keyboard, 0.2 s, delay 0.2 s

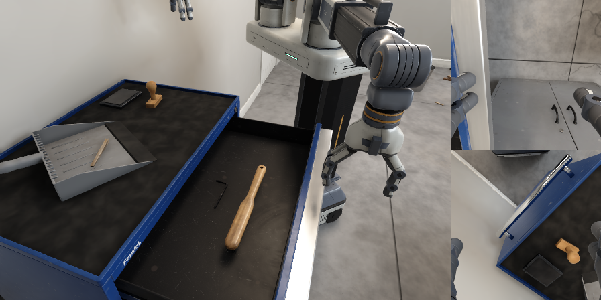R -152 183 1011, 0 100 0, 41 0 -91, 126, tips 0 -75 146, 12 74 147, -12 74 147. L 262 406 429, -1 100 0, 93 1 -36, 99, tips 0 59 146, 12 -58 147, -12 -58 147. Camera 534, -1 59 80, 100 2 0

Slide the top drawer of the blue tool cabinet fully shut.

L> d1 f26 s1
